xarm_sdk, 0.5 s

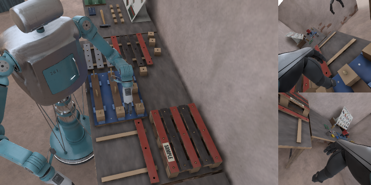R 580 -360 147, 0 0 -100, 98 20 0, 82, tips 15 -2 125, 21 95 126, 4 95 126. L 467 164 140, 0 0 -100, -81 59 -1, 71, tips 15 -4 124, 21 -89 125, 4 -89 126. Base. Camera 988 -410 1245, -38 50 -78, 76 65 5
right.set_servo_cartesian([579.9, -360.2, 147.2, 179.9, -0.1, 101.4])
right.set_gripper_position(726)
right.move_thumb(14.6, -2.2, 124.7)
right.move_index(21.0, 94.8, 125.7)
right.move_middle(3.5, 94.8, 125.5)
left.set_servo_cartesian([466.7, 164.3, 140.1, -179.7, 0.0, -126.1])
left.set_gripper_position(625)
left.move_thumb(15.5, -3.7, 124.5)
left.move_index(21.1, -89.2, 125.5)
left.move_middle(4.1, -89.2, 125.7)
base.move(0.0, 0.0, 0.0)

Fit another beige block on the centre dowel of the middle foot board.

right.set_servo_cartesian([579.8, -359.9, 147.2, 180.0, -0.1, 101.4])
right.set_gripper_position(729)
right.move_thumb(14.7, -2.1, 124.7)
right.move_index(21.0, 95.0, 125.6)
right.move_middle(3.6, 95.1, 125.5)
left.set_servo_cartesian([534.9, 236.4, 147.4, -179.8, 0.0, -126.1])
left.set_gripper_position(628)
left.move_thumb(15.6, -3.8, 124.5)
left.move_index(21.0, -89.0, 125.4)
left.move_middle(4.1, -89.1, 125.7)
base.move(-0.2, 0.0, 0.0)
